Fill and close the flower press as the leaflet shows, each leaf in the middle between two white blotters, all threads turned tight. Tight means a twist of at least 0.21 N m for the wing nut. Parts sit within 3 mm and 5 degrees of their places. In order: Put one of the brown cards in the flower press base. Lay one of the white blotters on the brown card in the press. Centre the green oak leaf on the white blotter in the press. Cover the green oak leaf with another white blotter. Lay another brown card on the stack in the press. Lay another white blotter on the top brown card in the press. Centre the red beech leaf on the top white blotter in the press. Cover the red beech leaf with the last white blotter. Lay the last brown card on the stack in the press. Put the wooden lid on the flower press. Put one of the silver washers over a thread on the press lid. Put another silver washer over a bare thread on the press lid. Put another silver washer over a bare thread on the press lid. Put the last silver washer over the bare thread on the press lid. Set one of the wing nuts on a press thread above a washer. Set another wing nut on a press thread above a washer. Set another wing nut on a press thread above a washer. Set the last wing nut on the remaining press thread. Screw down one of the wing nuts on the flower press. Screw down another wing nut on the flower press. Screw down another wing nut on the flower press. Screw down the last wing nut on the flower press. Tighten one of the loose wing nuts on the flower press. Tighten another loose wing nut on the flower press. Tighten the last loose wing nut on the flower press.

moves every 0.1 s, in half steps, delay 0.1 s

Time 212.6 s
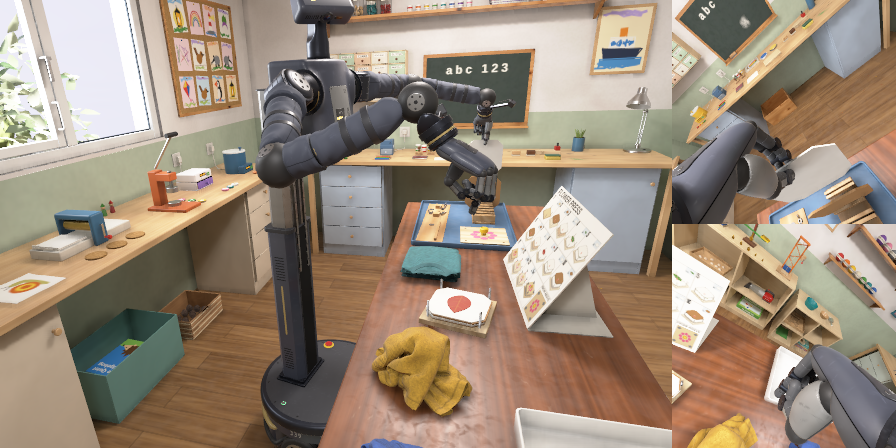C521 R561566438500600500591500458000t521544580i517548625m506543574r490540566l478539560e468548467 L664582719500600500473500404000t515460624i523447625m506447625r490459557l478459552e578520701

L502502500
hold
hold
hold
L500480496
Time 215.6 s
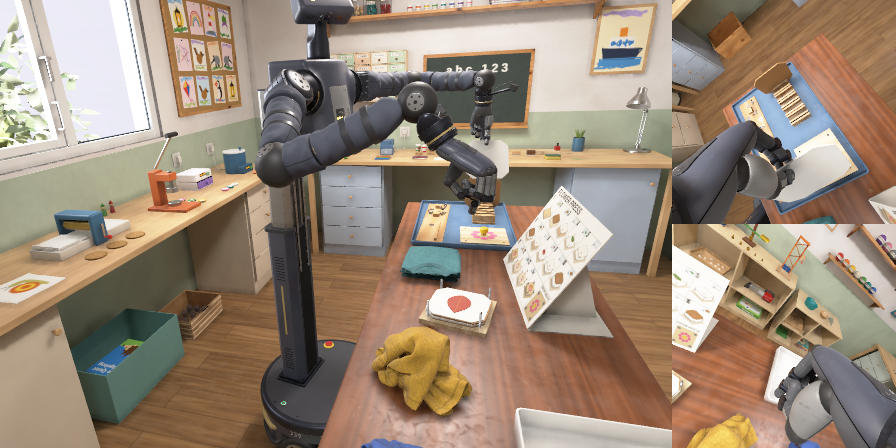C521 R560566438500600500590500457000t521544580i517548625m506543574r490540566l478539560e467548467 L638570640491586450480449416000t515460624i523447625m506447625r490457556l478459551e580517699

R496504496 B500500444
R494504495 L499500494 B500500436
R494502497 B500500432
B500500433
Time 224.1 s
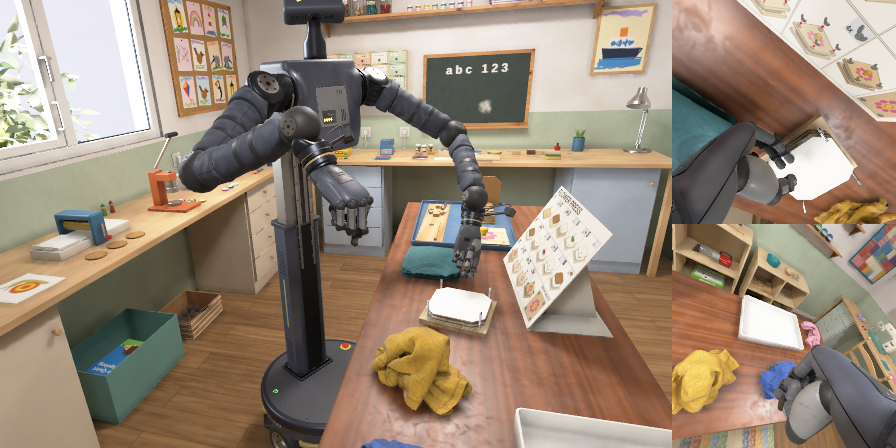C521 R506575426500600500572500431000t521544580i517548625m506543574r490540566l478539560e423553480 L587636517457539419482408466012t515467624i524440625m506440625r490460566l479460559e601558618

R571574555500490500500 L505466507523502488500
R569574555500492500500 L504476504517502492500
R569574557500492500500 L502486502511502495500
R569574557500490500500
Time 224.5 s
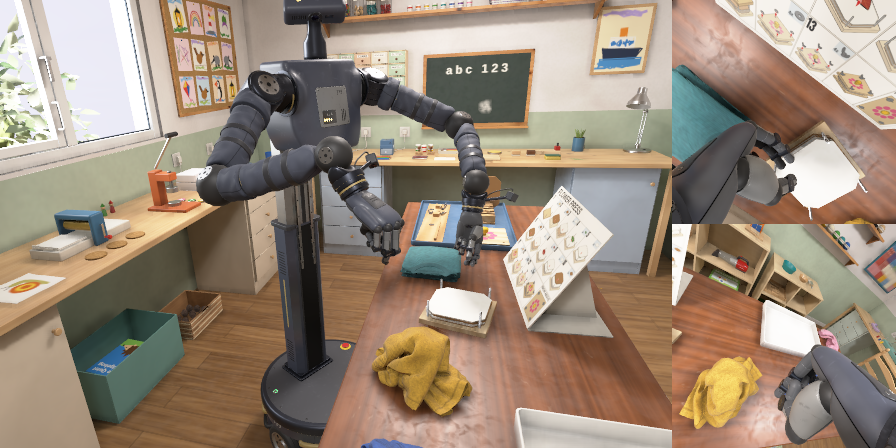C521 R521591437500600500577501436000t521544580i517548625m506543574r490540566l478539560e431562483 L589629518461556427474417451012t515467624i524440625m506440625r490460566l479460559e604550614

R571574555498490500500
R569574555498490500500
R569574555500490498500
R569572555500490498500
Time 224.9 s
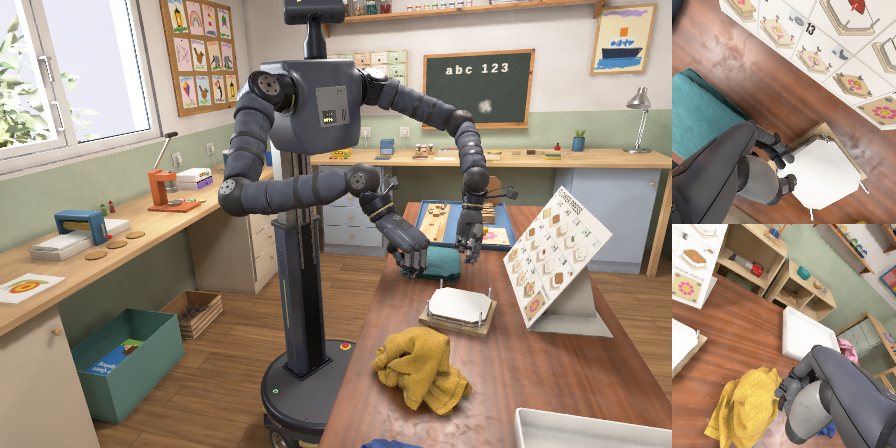C521 R536606449499600500581500442000t521544580i517548625m506543574r490540566l478539560e441571488 L589629519461557428473418449012t515467624i524440625m506440625r490460566l479460559e604550613

R569574557500492500500
R569574557500492500500
R569574555500490500500
R567572553498490500500
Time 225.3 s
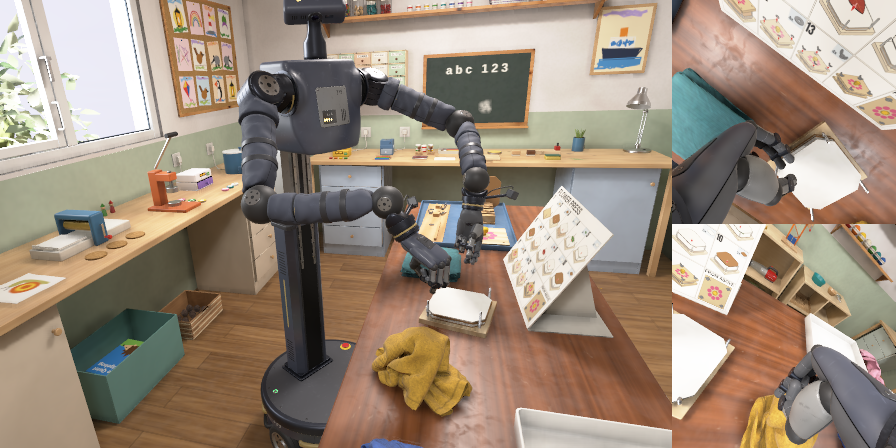C521 R551622461499600500585501448000t521544580i517548625m506543574r490540566l478539560e453578495 L588629519461557428473418450012t515467624i524440625m506440625r490460566l479460559e604550613

R556574548498494498500
R538578542500496498500
R523574530
R514562521
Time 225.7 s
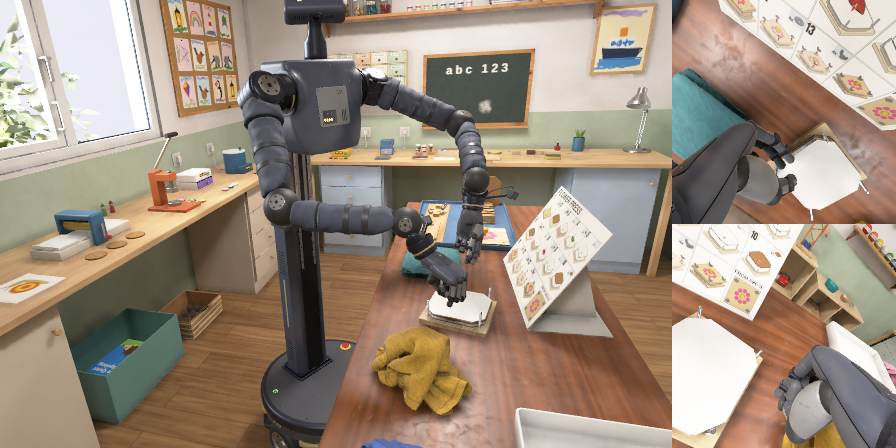C521 R563638472500600500588500452000t521544580i517548625m506543574r490540566l478539560e464582502 L589629519461557428473418450012t515467624i524440625m506440625r490460566l479460559e604550613

R509548515
R505538511
R503524506
hold
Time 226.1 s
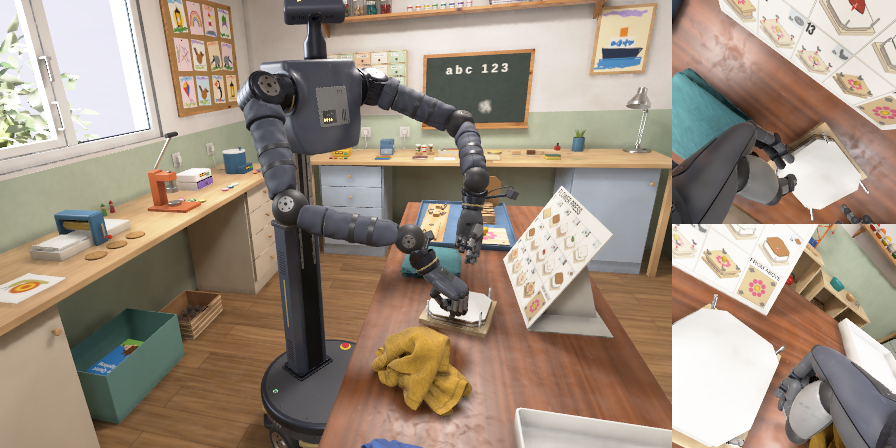C521 R565648475500600500588500453000t521544580i517548625m506543574r490540566l478539560e468584506 L588629519461557428473418450012t515467624i524440625m506440625r490460566l479460559e604550613

hold
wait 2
R498502500
R496502500
R494504499
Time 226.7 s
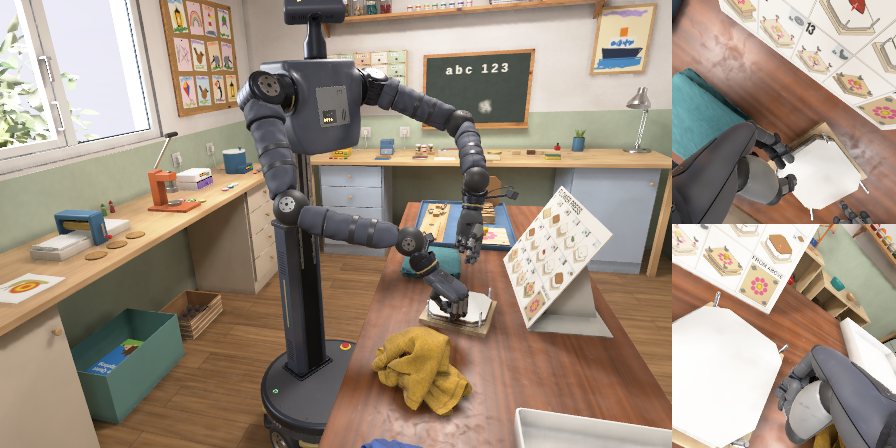C521 R565649475500600500588500452000t521544580i517548625m506543574r490540566l478539560e468584507 L589629519460557428473418450012t515467624i524440625m506440625r490460566l479460559e604550613

hold
R498502498
hold
hold
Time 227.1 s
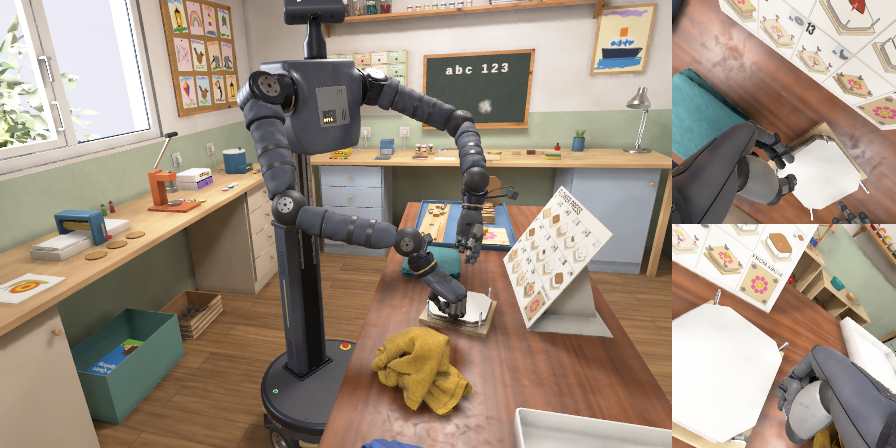C521 R564650475500600500588500452000t521544580i517548625m506543574r490540566l478539560e467584507 L588629519461557428473418450012t515467624i524440625m506440625r490460566l479460559e604550613

R502502504
R503502506
R503502506
R503502506
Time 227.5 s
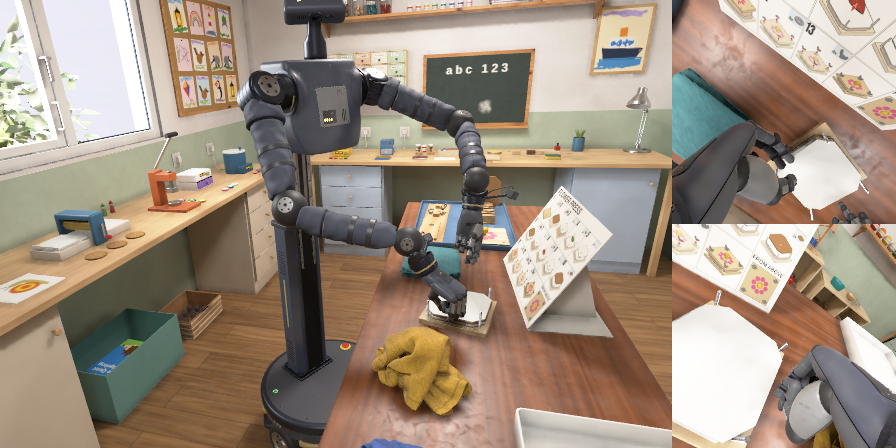C521 R564649476500600500588500452000t521544580i517548625m506543574r490540566l478539560e467584507 L589629519460557428473418450012t515467624i524440625m506440625r490460566l479460559e604550613

R503502506
R504502504
R504502502
hold
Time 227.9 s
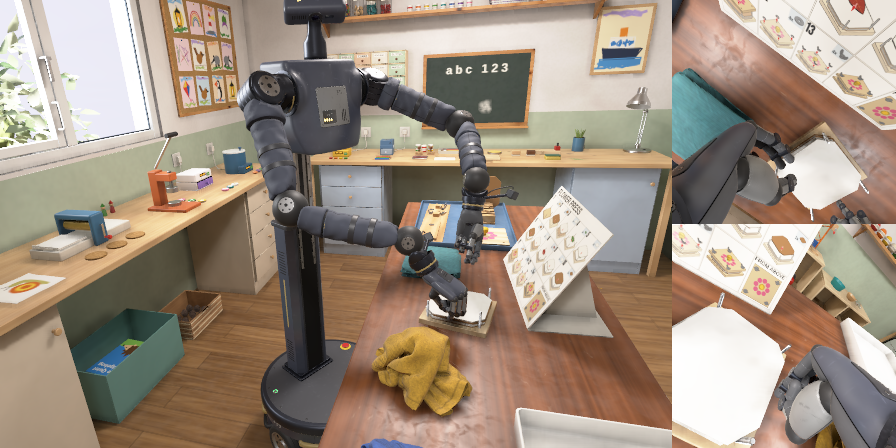C521 R565649477500600500588500452000t521544580i517548625m506543574r490540566l478539560e467585508 L589629519460557428473418450012t515467624i524440625m506440625r490460566l479460559e604550613

hold
hold
R500504502
R502504502
R502504504
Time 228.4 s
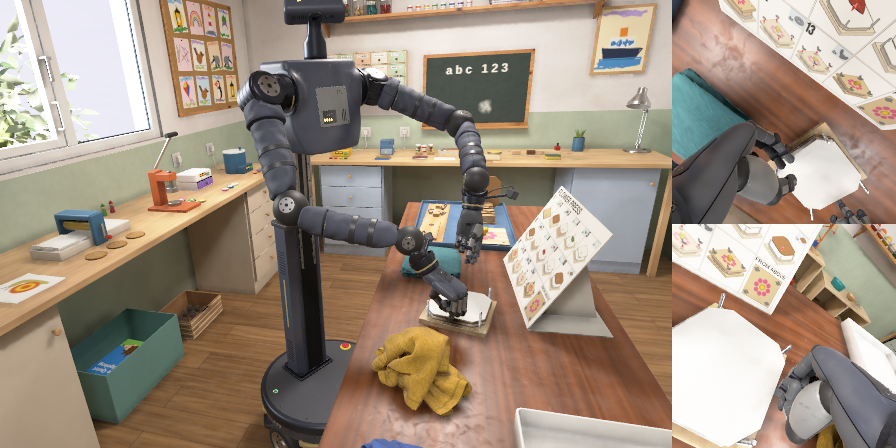C521 R565650477500600500588500452000t521544580i517548625m506543574r490540566l478539560e468585508 L589629519460557428473418450012t515467624i524440625m506440625r490460566l479460559e604550613

R502504502
R502504502
hold
hold
R500502500
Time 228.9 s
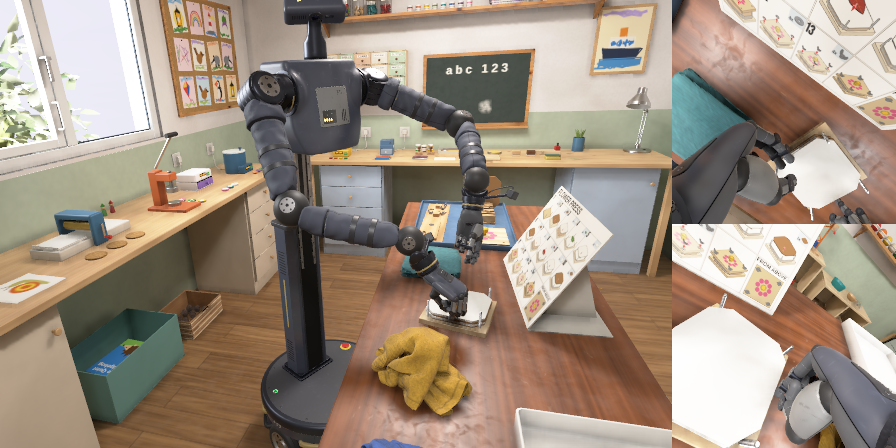C521 R565650478500600500588500452000t521544580i517548625m506543574r490540566l478539560e468585508 L589629519460557428473418450012t515467624i524440625m506440625r490460566l479460559e604550613

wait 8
R493490487 L518498520504500498500t500501500i500499500m500499500e509484511
R486474477 L536494542509500495500e516474526
R485446470e475484465 L556488564513502491500e518468542
R485420472 L567486579515504489500e519466552
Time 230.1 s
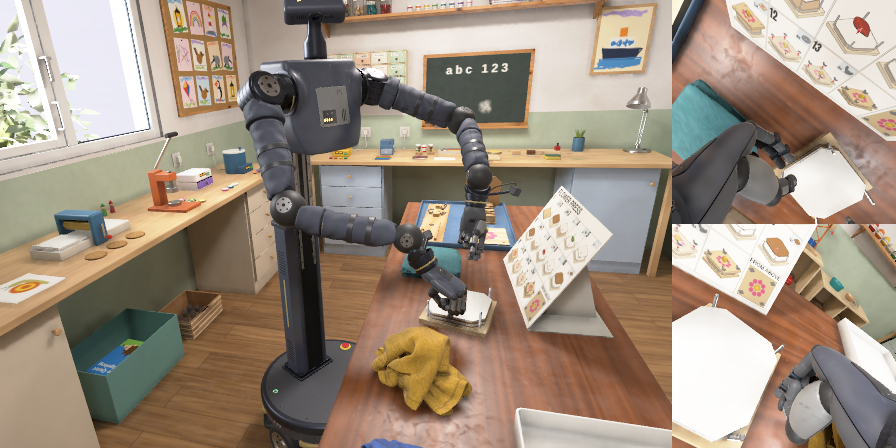C521 R563646474500600500588500452000t521544580i517548625m506543574r490540566l478539560e466584506 L594628524462561431471421446014t515468624i524439625m506439625r490460566l479460559e606547616

R475406465500502500500 L572484585517504490500e517464554
R465406462500504502500 L572484585517502490500e513464554
R450414455500506502500 L572484583517502490500e509466551
R439424448500508500500 L572486583517502490500e507468549
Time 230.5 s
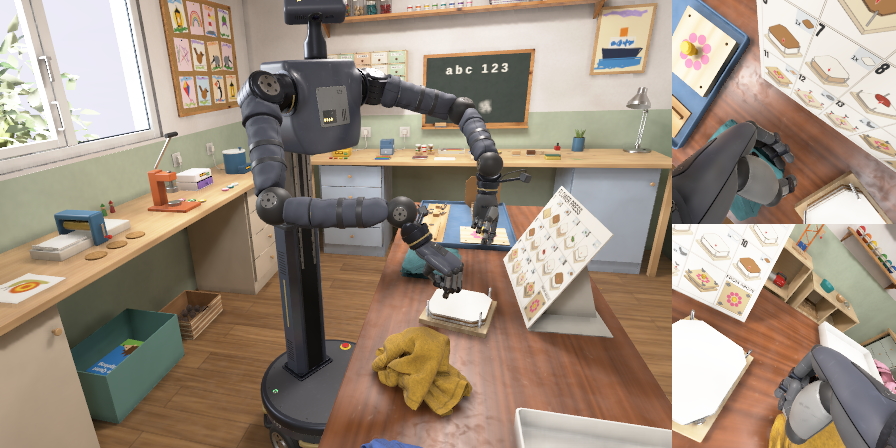C521 R558626467500600499587500451000t521544580i517548625m506543574r490540566l478539560e459580498 L609624543466572440463431438014t515468624i524439625m506439625r490460566l479460559e609540627

R431432445502508500500 L572486585517502490500
R429434445502508500500 L572484585517504488500
R429434445500510500500 L572486583519504488500
R429436447500510502500 L572486583519502490500
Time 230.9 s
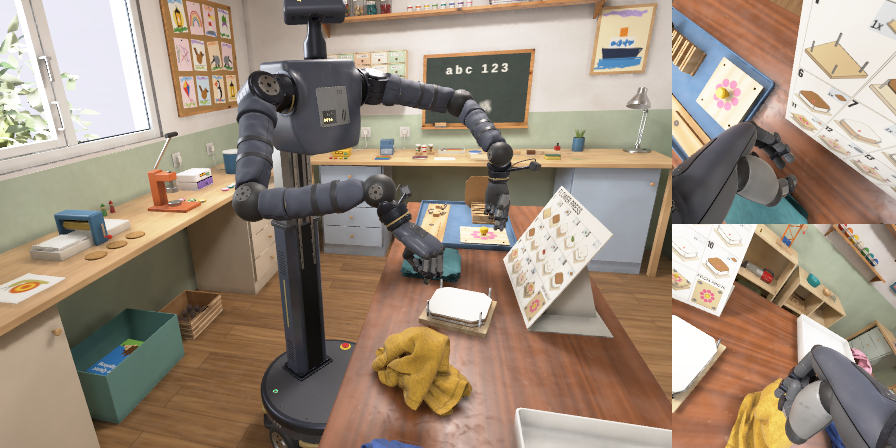C521 R543610455500600500584500445000t521544580i517548625m506543574r490540566l478539560e447574491 L625621562471582450456442431014t515468624i524439625m506439625r490460566l479460559e610534638

R429436445500510502500 L572486583517502490500e498474536
R429434445500510500500 L572486583517502488500e496474536
R429434445500510500500 L572486583517502488500e497478530
R427434445502510500500 L572486585517502490500
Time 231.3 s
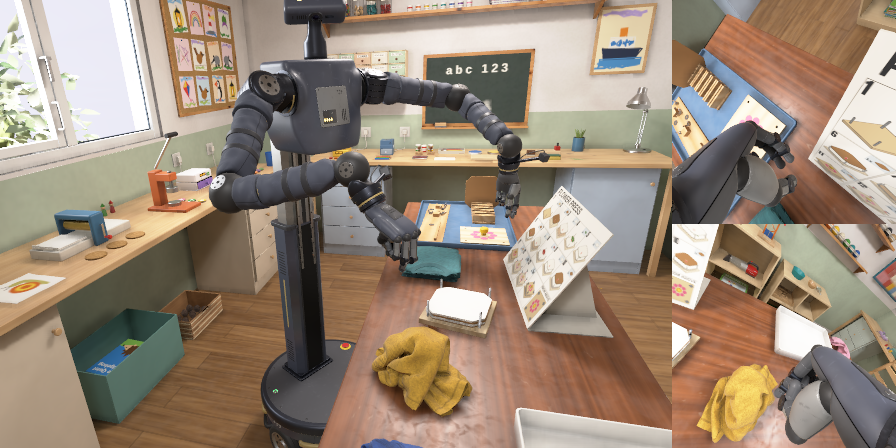C521 R527596443500600499579499439000t521544580i517548625m506543574r490540566l478539560e435567486 L640618580477590462451456425014t515468624i524439625m506439625r490460566l479460559e610530645

R429434445502510500500 L572486585517502490500
R429434445500510502500 L572486583517504488500
R429436445500510502500 L574486584517504488500
R431436447500510500500 L572486583517502488500
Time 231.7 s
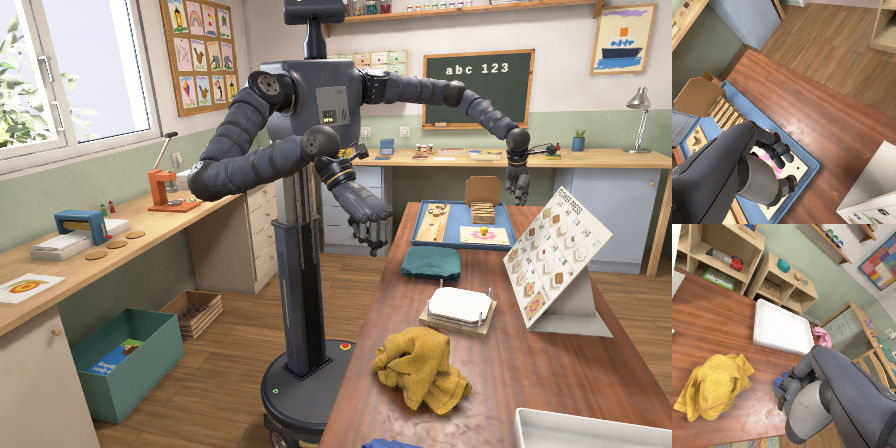C521 R512581432500600500574500433000t521544580i517548625m506543574r490540566l478539560e426558482 L656614599484595474446469421014t515468624i524439625m506439625r490460566l479460559e609527651

R436442452500510500500 L572488585517502488500
R444450456500508500500 L572488583517502490500e497490508
R459462468500506500500 L572488585519502490500e502490498
R472474479 L572486581517502488500
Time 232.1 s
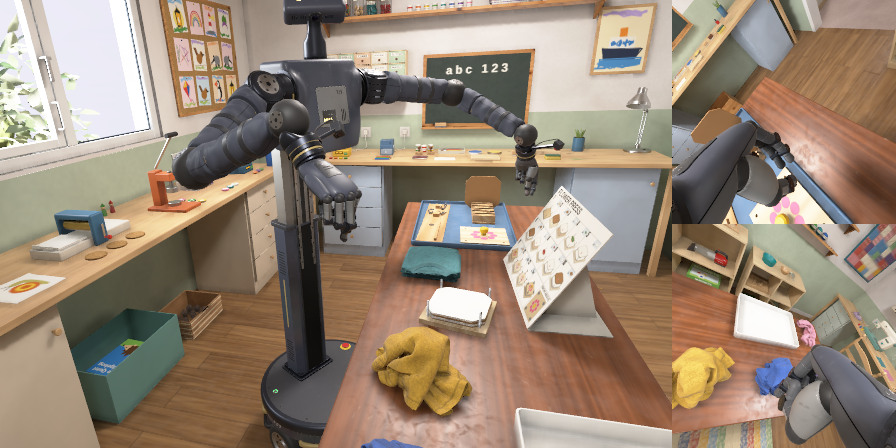C521 R498569422500600500570499428000t521544580i517548625m506543574r490540566l478539560e419550480 L672611617491599486443484419014t515468624i524439625m506439625r490460566l479460559e608526654

R487490489500502502500 L567490575515502487500
R496498496 L556492568515502489500
L543494550511502493500
L529498533509502495500
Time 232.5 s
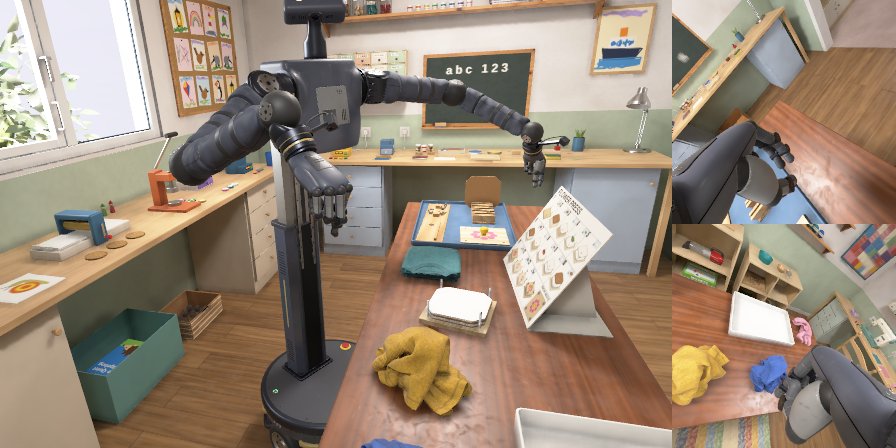C521 R496566420500600500569500428000t521544580i517548625m506543574r490540566l478539560e418548480 L685608634498600498441497419014t515468624i524439625m506439625r490460566l479460559e608526653

L515500515
hold
hold
hold
hold
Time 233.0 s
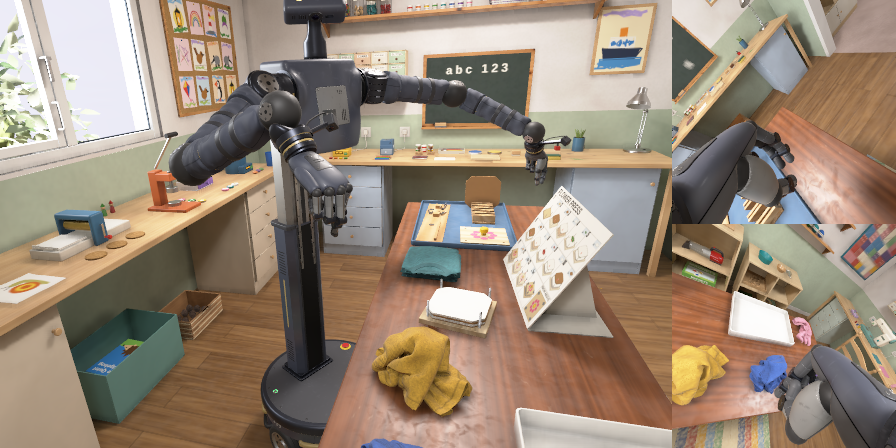C521 R496567419500600500569500428000t521544580i517548625m506543574r490540566l478539560e418548480 L688608637500600500440500420014t515468624i524439625m506439625r490460566l479460559e608527652

hold
R502502502
hold
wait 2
B500500504
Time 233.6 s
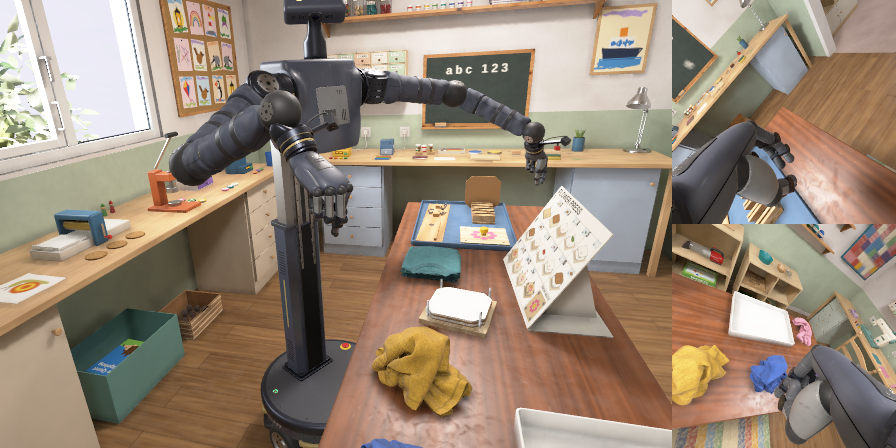C521 R496567420500600500569500428000t521544580i517548625m506543574r490540566l478539560e418548480 L688608637500600500441500420014t515468624i524439625m506439625r490460566l479460559e608527652

B500500516
R502502500 B500500534
R506502503 L501504506 B500500550
R508500505 L503506508 B500500562
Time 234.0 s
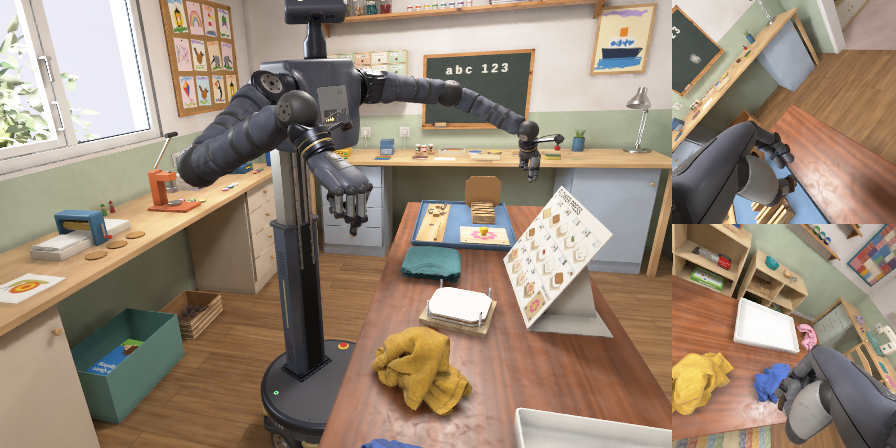C521 R508567421500600500574500432000t521544580i517548625m506543574r490540566l478539560e424548477 L685607650500600501446501416014t515468624i524439625m506439625r490460566l479460559e606527658

L503506508 B500500567
R504500502 B500500567
B500500562
B500500552
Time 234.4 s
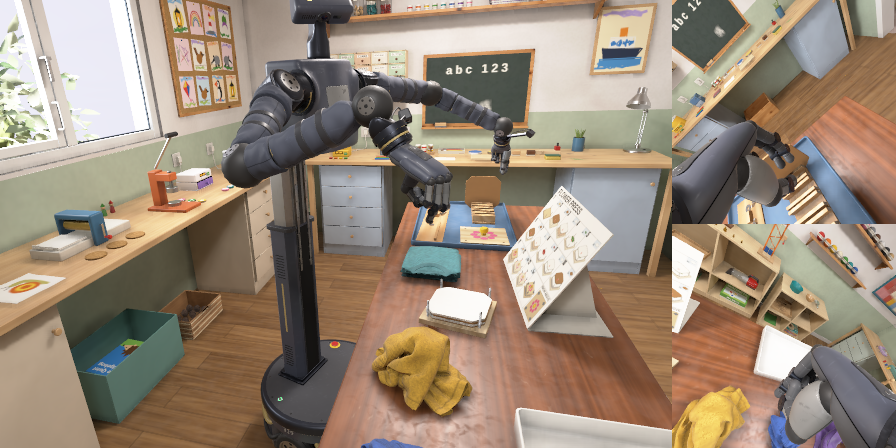C521 R543566431500600500585500448000t521544580i517548625m506543574r490540566l478539560e449548469 L672608691500600500463500407014t515468624i524439625m506439625r490460566l479460559e592527682

R496502498 L498500496 B500500537
R496502498 L500500496 B500500519
L502500496
R496504496 L503500494
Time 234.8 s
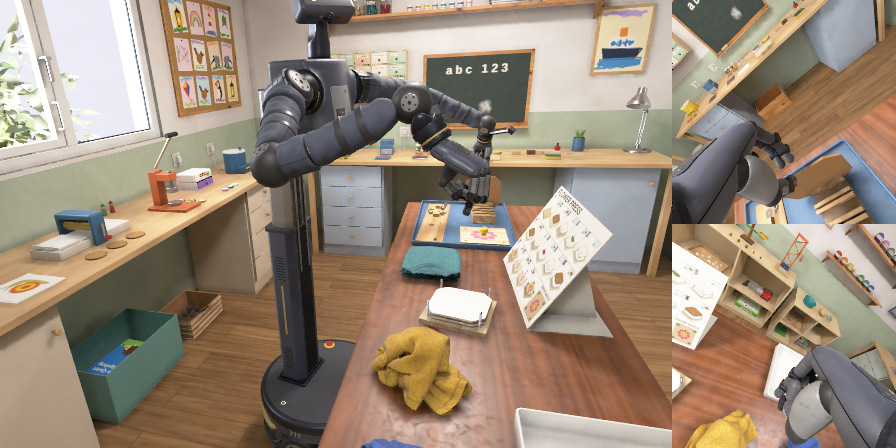C521 R559566438499600499590500456000t521544580i517548625m506543574r490540566l478539560e465548467 L662608709500600500472500404014t515468624i524439625m506439625r490460566l479460559e582527695

hold
hold
hold
hold
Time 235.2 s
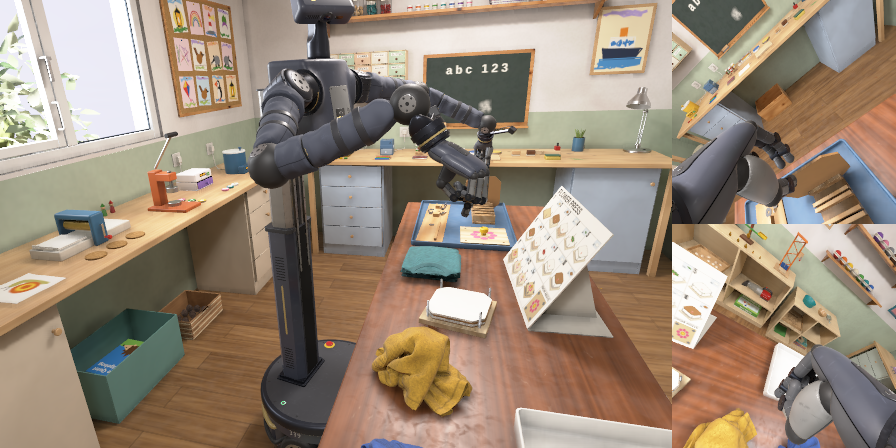C521 R558567437500600500590500456000t521544580i517548625m506543574r490540566l478539560e464548467 L663607707500600500472500404014t515468624i524439625m506439625r490460566l479460559e582527694

hold
hold
L500504500
L497516508500498500500
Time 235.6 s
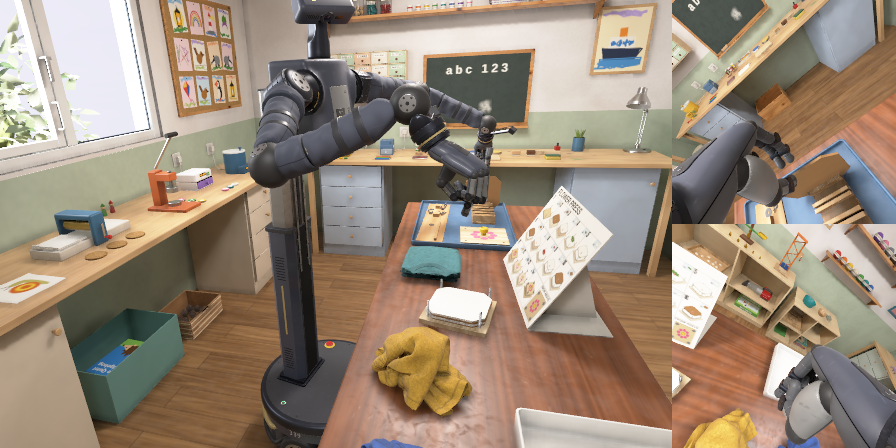C521 R558567437500600499590500456000t521544580i517548625m506543574r490540566l478539560e464548467 L663608707500600500472500404014t515468624i524439625m506439625r490460566l479460559e583527694

L494528516
L497534512
L499532506
L500522500
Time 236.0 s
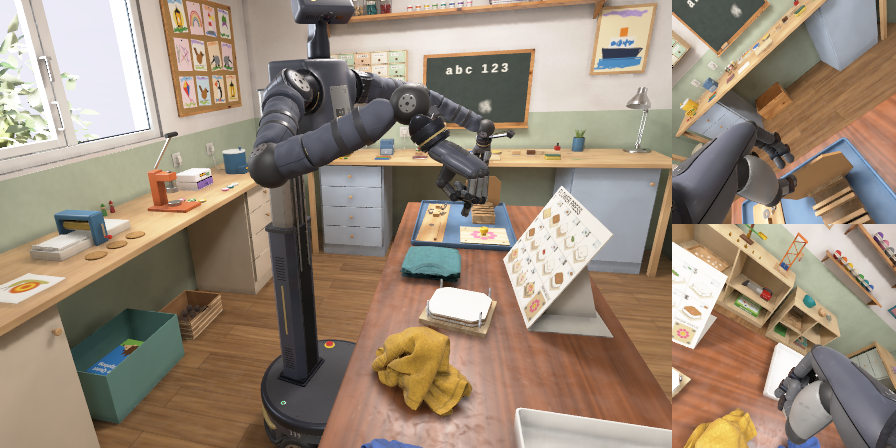C521 R558567438500600499590500456000t521544580i517548625m506543574r490540566l478539560e464548467 L662613710500600500473500404014t515468624i524439625m506439625r490460566l479460559e583529694

hold
hold
hold
L502516502
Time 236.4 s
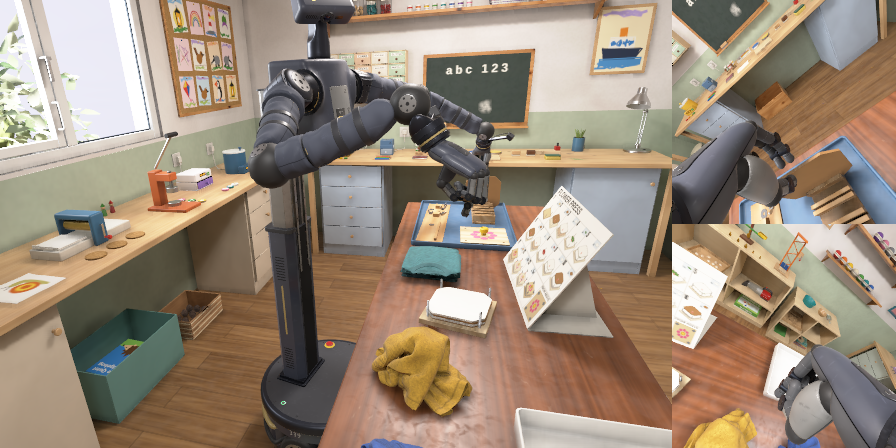C521 R558567437500600500590500456000t521544580i517548625m506543574r490540566l478539560e464548467 L662614709500600500473500404014t515468624i524439625m506439625r490460566l479460559e583530693

L502532504
L502538502
L502532500500498500500
L500520500
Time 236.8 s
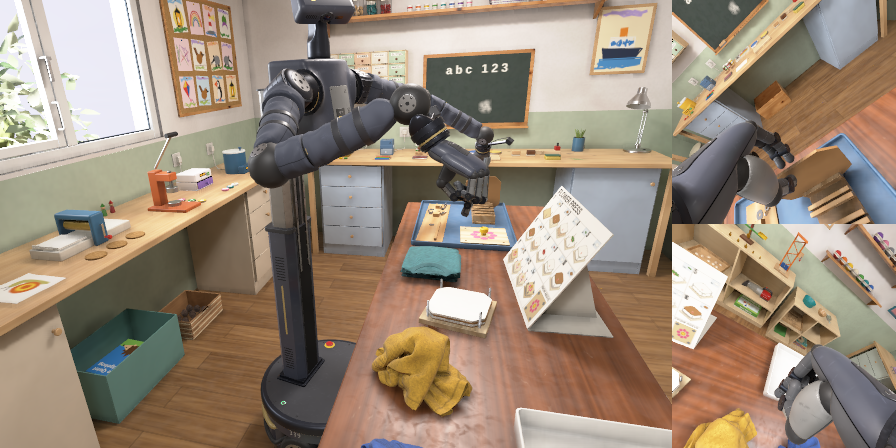C521 R558567438500600499590500456000t521544580i517548625m506543574r490540566l478539560e464548467 L662620710500600500473500404014t515468624i524439625m506439625r490460566l479460559e584533691

L500508500
hold
Lt500497500i500504500m500504500
L502504500t500496500m500505500
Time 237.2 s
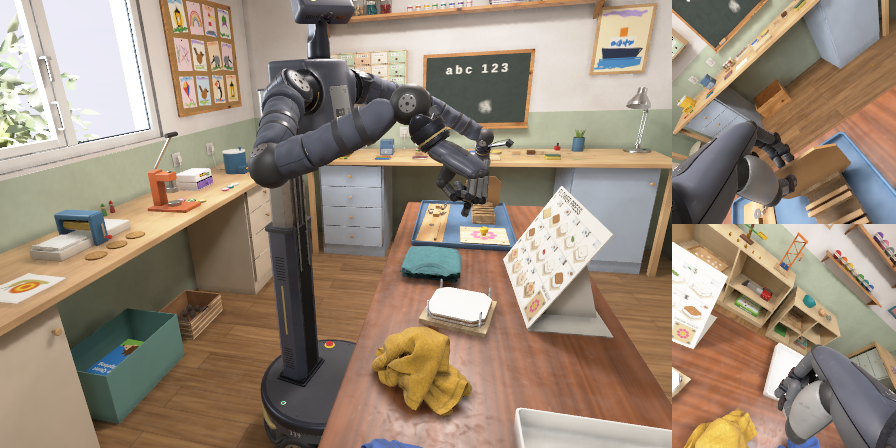C521 R558567437500600499590500456000t521544580i517548625m506543574r490540566l478539560e464548467 L662621710500600500474500403014t515468624i524439625m506439625r490460566l479460559e584534689

Li500505500m500505500
Lt500497500i500505500m500505500
Lt500497500i500505500m500505500
Lt500497500i500505500m500505500
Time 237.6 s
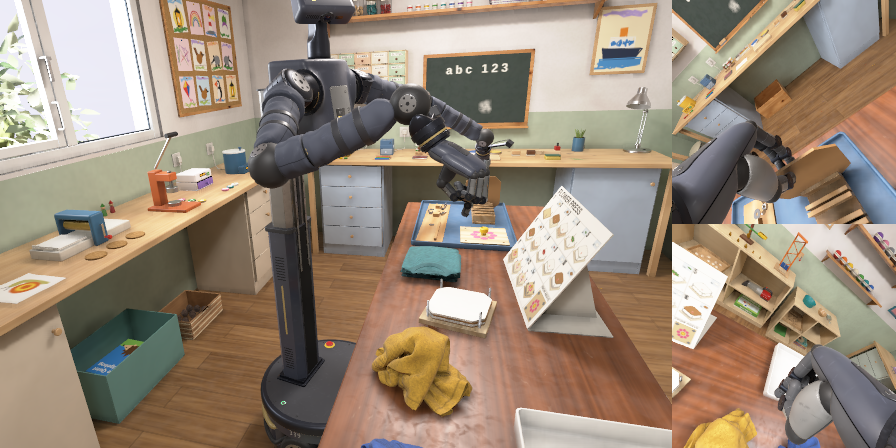C521 R558567437500600499590500456000t521544580i517548625m506543574r490540566l478539560e464548467 L662621710500600500474500403003t515463624i524445625m506445625r490460566l479460559e584534689

Lt501498499i499501499m500501499
Lt501492497i498503498m499503497r500500498l500500499
Lt502485494i498505497m499506496r500500497l500500497
Lt502484494i498507497m499507496r500500497
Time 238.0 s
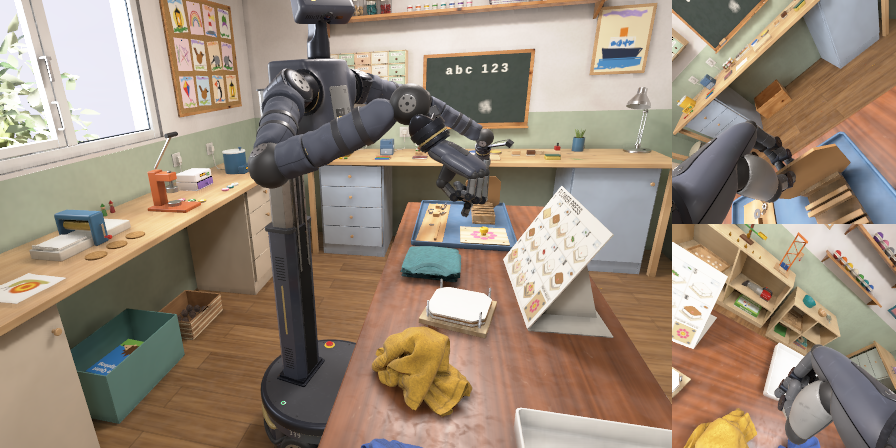C521 R558567437500600499590500456000t521544580i517548625m506543574r490540566l478539560e464548467 L662621710500600500474500404000t515462624i523447625m506447625r490460565l479460558e584534689

L502500500r500500497l501500498
L502486500t502486495r500500497l501499498
L500470500m500507497r500500497l500499498
L500460500r500500497l500500498
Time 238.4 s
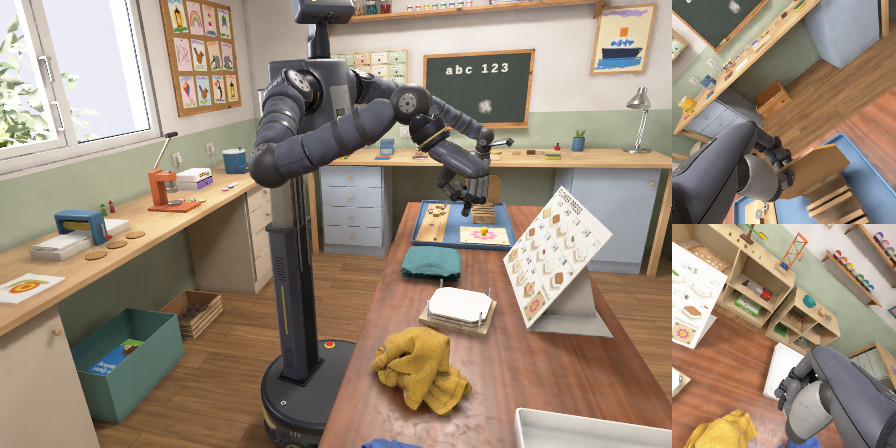C521 R558567437500600499590500456000t521544580i517548625m506543574r490540566l478539560e464548467 L662619710500600500474500404000t515461623i523447625m506447625r490460561l479460555e584533690

L500454500r500500497l500500498
L502450500
L502448500t501486495r500499498l500499498
L502456502
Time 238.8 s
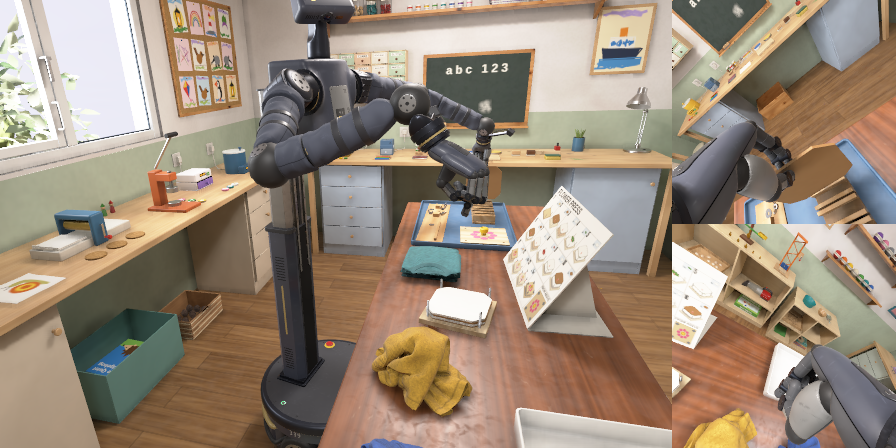C521 R558567438500600499590500456000t521544580i517548625m506543574r490540566l478539560e464548467 L662608710500600500474500404000t515461623i523447625m507447625r490460558l479460553e582528695

L502472500
L500488500r499499499l500499499
hold
hold
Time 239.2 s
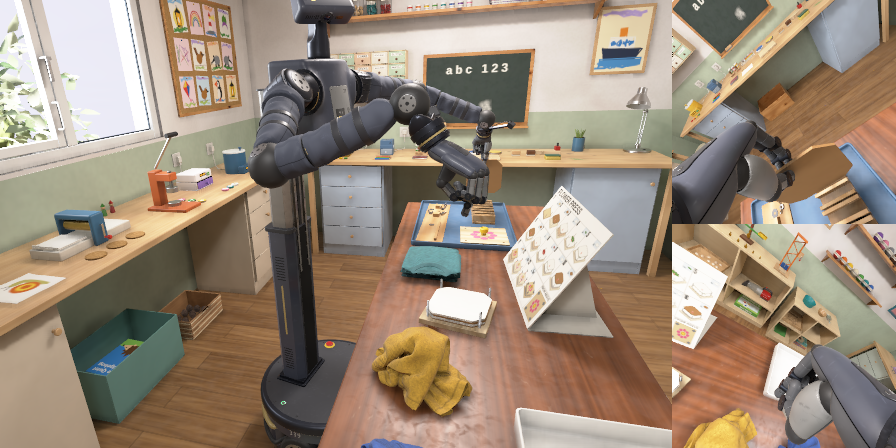C521 R558567437500600499590500456000t521544580i517548625m506543574r490540566l478539560e464548467 L661602710500600500474500404000t515461623i523447625m507447625r490459557l478458551e580525697

Lr500498499
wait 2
L494500477494500501500e500490504
L485496450490500503500e493484509
L475494423485500505500e491482511
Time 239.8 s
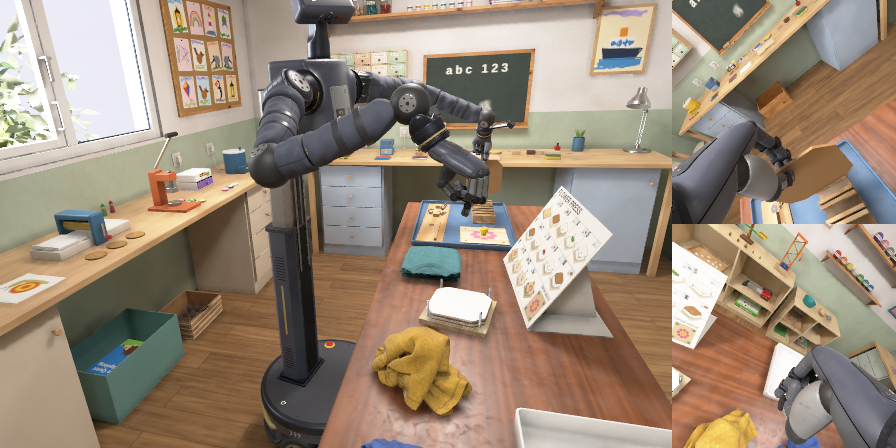C521 R558567438500600499590500456000t521544580i517548625m506543574r490540566l478539560e464548467 L661602707499600497474497404000t515461623i523447625m507447625r490457556l478458551e580525698

L467492406482498504500
L466492398478498504500
L466492398477498506500
L466492398477498506500
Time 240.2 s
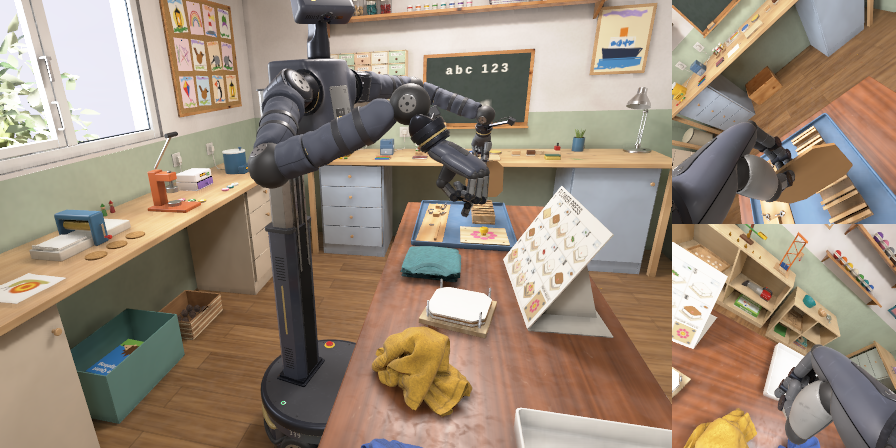C521 R558567437500600499590500456000t521544580i517548625m506543574r490540566l478539560e464548467 L653600686497599484475484405000t515461623i523447625m507447625r490457556l478458551e578522700

L466492398477498506500
L466492398477498506500
L466492396477498506500
L466494396477498506500e511492489
